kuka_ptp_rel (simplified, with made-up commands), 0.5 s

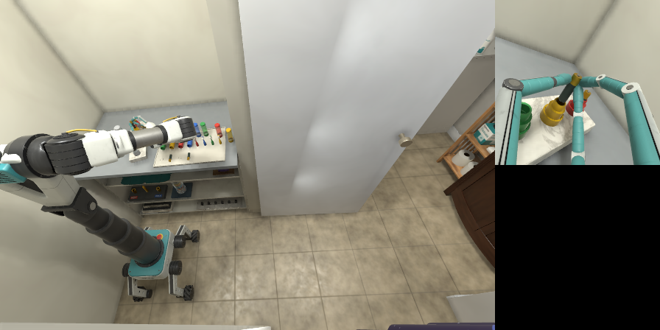R joints 57 44 -106 95 72 30 76, 627 1 113, 54 84 -7, 84 -54 4, 8, tips 0 -16 201, 6 5 200, -6 5 199. Torso joints 478. Base. Camera -408 -776 998, 59 6 -81, -2 -100 -9

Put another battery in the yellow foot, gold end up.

PTP_REL {A1 -0.48, A2 -0.58, A3 -0.33, A4 -1.25, A5 -0.77, A6 0.82, A7 0.66}
GRIP(0.0)
